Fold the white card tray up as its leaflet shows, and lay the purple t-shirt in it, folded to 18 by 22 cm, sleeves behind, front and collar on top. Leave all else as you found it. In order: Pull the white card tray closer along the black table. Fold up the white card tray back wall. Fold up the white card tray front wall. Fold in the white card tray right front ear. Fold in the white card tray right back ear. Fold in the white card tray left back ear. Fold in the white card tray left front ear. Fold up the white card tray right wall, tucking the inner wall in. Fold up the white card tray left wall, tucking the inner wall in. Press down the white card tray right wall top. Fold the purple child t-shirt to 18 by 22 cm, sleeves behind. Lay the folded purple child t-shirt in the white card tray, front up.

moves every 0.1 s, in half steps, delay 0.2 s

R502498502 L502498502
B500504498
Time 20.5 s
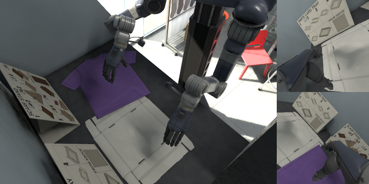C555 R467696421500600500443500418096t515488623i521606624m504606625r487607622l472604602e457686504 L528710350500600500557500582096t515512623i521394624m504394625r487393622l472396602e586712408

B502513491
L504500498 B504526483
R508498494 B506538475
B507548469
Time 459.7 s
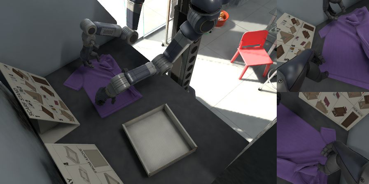C555 R427725467535592520421540454032t515523624i521571625m504570625r488570622l472573609e477712511 L450728400505600498591495460031t515477624i521430625m504430626r487429622l473428609e520702438

R524498511504500492500e533498467 L490502492500518504500
R524498511e550494448 L492502492500518502500
R527500513504500496500e558490446 L492500492500518502500
R527504515504500496500e550490456 L492502494500516504500
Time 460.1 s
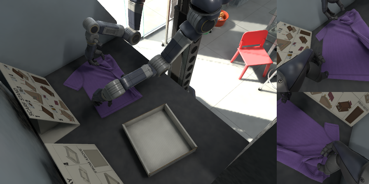C555 R433725470540589523423546455032t515523624i521571625m504570625r488570622l472573609e482712509 L446729398501600497583497444031t515477624i521430625m504430626r487429622l473428609e517699433

R529506517504500496500e541494476 L490502494500518504500
R535508521e536502503 L486506493500524504500
R537512521e533508521 L482508491500528504500
R533516519e527510531 L482512491498530502500
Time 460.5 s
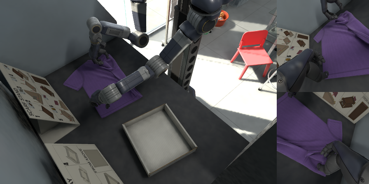C555 R439726473543587525425550457032t515523624i521571625m504570625r488570622l472573609e493711500 L444730397499600497574499433031t515477624i521430625m504430626r487429622l473428609e514696429

R527522515e520510537 L484514491498530502500
R516530511 L486514491500530502500
R506532504 L488512492500526502500
R494522494
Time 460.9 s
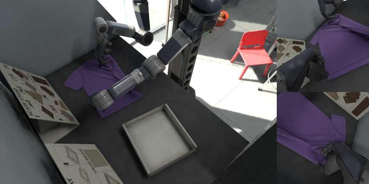C555 R446730477543587525425550457032t515523624i521571625m504570625r488570622l472573609e500713507 L440733394496600497557500418031t515477624i521430625m504430626r487429622l473428609e510688422

R484510489 L500500500
R481504487 L502498500498500500500
R481504487
R481504487
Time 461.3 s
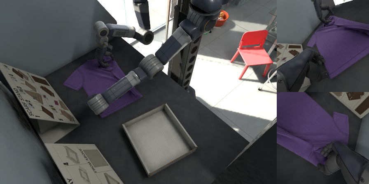C555 R445735476544586525425550457032t515523624i521571625m504570625r488570622l472573609e500714510 L438734393496600498547500412031t515477624i521430625m504430626r487429622l473428609e507682417

R481502487
R481502487
R481502487
R481502487
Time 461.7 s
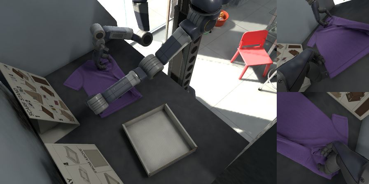C555 R441736473544586525425550457032t515523624i521571625m504570625r488570622l472573609e498712504 L438734393496600497547500412031t515477624i521430625m504430626r487429622l473428609e507682417

R483500487
R492500494
hold
hold
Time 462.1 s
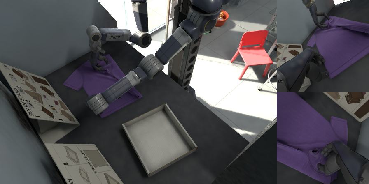C555 R436736470544586525425550457032t515523624i521571625m504570625r488570622l472573609e496710499 L438734393496600497547500412031t515477624i521430625m504430626r487429622l473428609e507682417

hold
hold
hold
hold
hold
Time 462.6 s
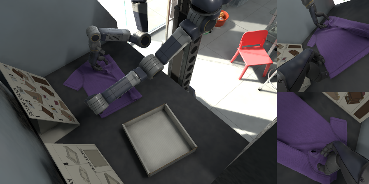C555 R436736470543586525425550457032t515523624i521570625m504570625r488570622l472573609e496710499 L438734393496600497547500412031t515477624i521430625m504430626r487429622l473428609e507682417

hold
R508498500492500510500
R512496498487498523500
R514494497483500529500
R514496497483500527500
R512500496483500527500
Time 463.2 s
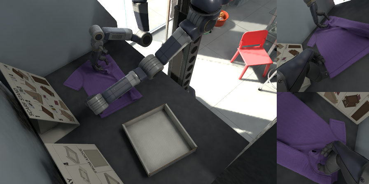C555 R437736469536591521422542454032t515523624i521570625m504570625r488570622l472573609e498713505 L438734393496600497547500412031t515477624i521430625m504430626r487429622l473428609e507682417

R510502492483500527500
R506502488485500527500
R501502486485500525500
R495502484485500523500
